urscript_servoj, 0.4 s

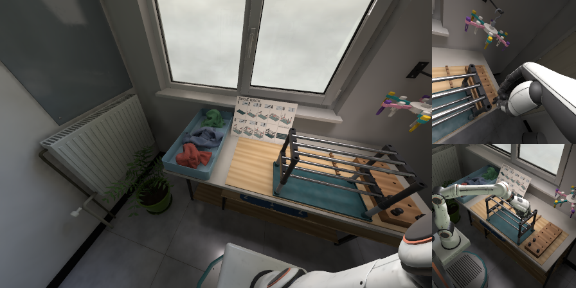R joints 45 -1 89 -22 60 -7, 484 -418 398, 4 -5 -100, 61 -79 6, 13, tips 21 50 176, 33 83 178, 8 84 178, -15 60 80, -31 59 72. Torso joints 458. Base. Camera 20 180 731, 70 22 -68, 29 -96 0
servoj([0.7805, -0.0100, 1.5603, -0.3895, 1.0413, -0.1140])
rq_move(232)
set_thumb([0.021, 0.050, 0.176])
set_index([0.033, 0.083, 0.178])
set_middle([0.008, 0.084, 0.178])
set_ring([-0.015, 0.060, 0.080])
set_little([-0.031, 0.059, 0.072])
set_torso([0.458])
set_base([0.000, 0.000, 0.0000])

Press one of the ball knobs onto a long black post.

servoj([0.7771, -0.0211, 1.6247, -0.3840, 0.9886, -0.0754])
rq_move(255)
set_thumb([0.023, 0.067, 0.171])
set_index([0.032, 0.074, 0.175])
set_middle([0.008, 0.076, 0.175])
set_ring([-0.015, 0.061, 0.079])
set_little([-0.030, 0.059, 0.072])
set_base([0.000, 0.000, 0.0002])
